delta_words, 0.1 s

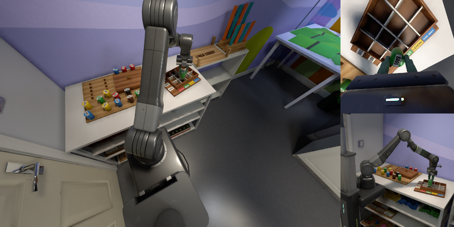R 99 594 728, 0 100 0, 99 0 -12, 40. Base. Camera 720, 0 86 51, 100 0 0

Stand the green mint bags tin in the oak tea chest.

R right 4 down 8 away 2 tipaway 0 close 10
